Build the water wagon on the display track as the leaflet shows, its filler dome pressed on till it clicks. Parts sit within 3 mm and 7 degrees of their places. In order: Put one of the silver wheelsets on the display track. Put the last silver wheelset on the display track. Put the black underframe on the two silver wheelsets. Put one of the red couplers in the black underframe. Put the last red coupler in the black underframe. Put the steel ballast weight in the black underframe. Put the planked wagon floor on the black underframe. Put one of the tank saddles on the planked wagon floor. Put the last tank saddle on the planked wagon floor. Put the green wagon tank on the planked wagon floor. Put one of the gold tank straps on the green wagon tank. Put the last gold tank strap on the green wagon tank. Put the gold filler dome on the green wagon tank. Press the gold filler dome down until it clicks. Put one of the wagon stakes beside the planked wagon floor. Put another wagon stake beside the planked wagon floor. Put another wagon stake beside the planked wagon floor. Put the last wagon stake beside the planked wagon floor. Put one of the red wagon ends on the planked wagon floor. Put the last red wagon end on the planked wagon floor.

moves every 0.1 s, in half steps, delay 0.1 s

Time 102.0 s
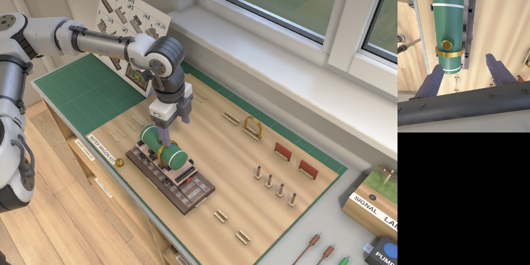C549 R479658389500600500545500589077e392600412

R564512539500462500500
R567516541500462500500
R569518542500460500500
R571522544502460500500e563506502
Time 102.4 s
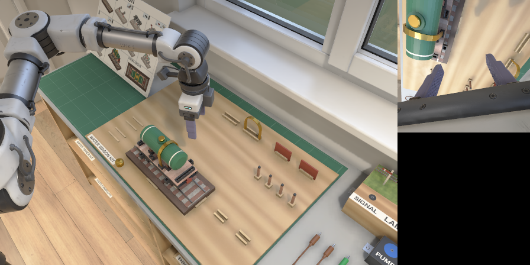C549 R493661398500600499518501598077e404600413

R573524544502460498500e567506499
R573524544500460498500e568510497
R571526542500462498500
R569528542500462500500
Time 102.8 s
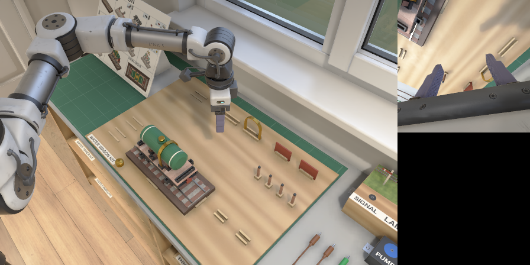C549 R507666407500600499490501599077e418603413

R569530542502460500500
R567528541502460498500
R562528538502460498500e560514485
R556528535500460498500e560510483
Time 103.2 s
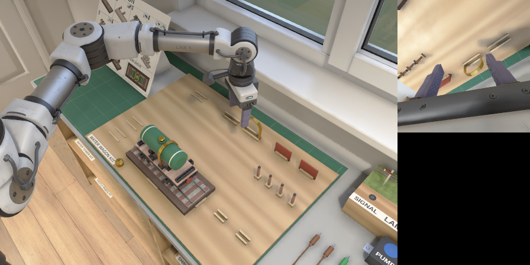C549 R521672416499600500462500592077e431607410

R551524530500462498500e552514483
R542520524500462500500
R531518518500460500500
R518514512502468500500
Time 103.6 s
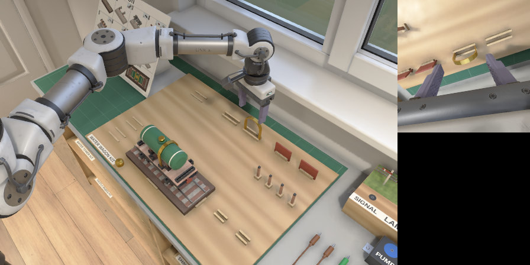C549 R530677421499600499437500578077e442610407

R507506505502484498500
hold
hold
hold
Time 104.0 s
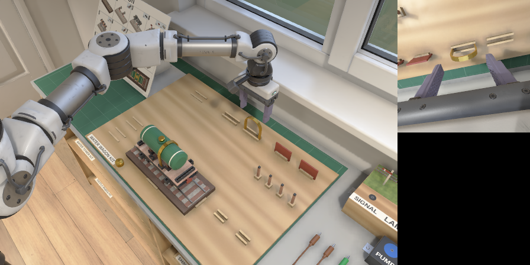C549 R531678422500600500432500573077e442611407

R500518500
R500534500498502500500
R500544500
R500540500e504516499
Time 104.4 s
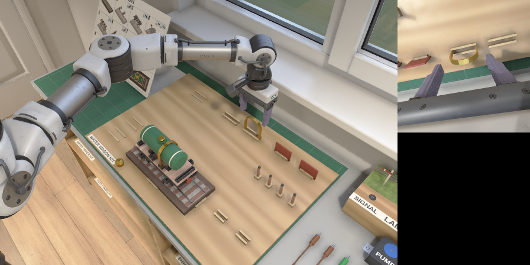C549 R531683422500600499433500574077e442614406

R500540500e502516498
R500538502e502516498
R500536500
R500532500
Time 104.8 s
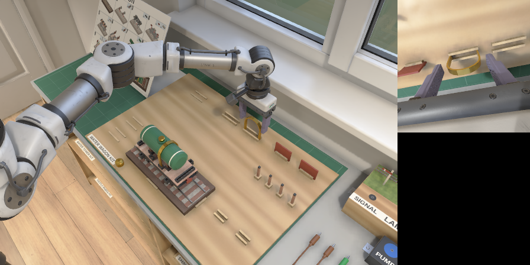C549 R531691422500600499433500574077e443617406

R500528500
R500522500
R500512500
hold
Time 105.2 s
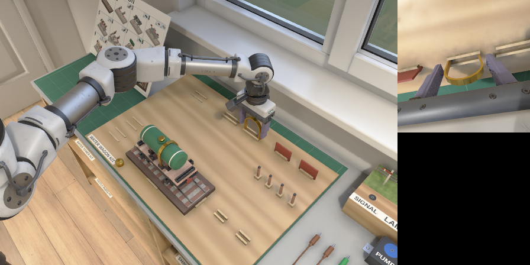C549 R531696422500600499433500574077e443620406

hold
R500500500500500500482
hold
hold
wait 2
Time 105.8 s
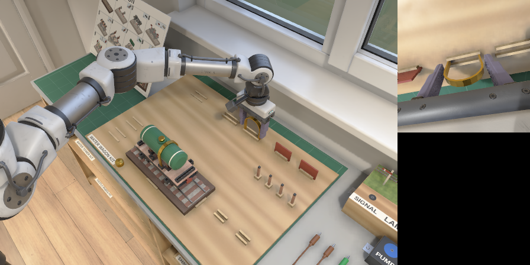C549 R531696422500600499433500574063e443620406

hold
hold
R500500500500500500496
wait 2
R500488500
R498476500500502500500
R491468496500514500500
R481466492500528500500
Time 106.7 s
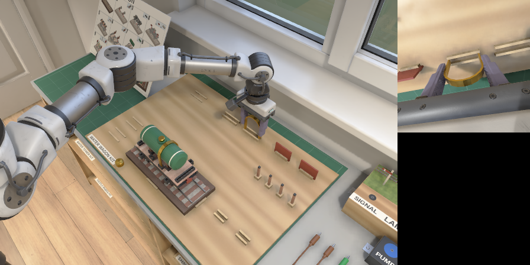C549 R530693422500600499434500575062e442618406

R470460488500536500500e464468516
R459454482500538500500
R447448478500540500500
R440446474500538502500
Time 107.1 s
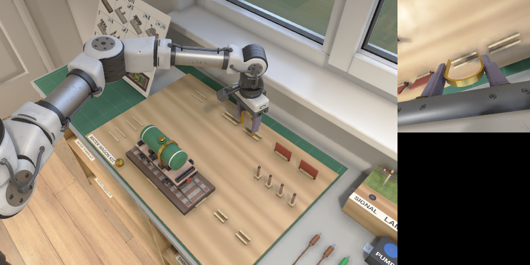C549 R523684418500600500455500589062e433612410

R436442474500538502500
R433442469500538502500e430464513
R429440468498538502500e431460509
R425442467498538502500e426462506
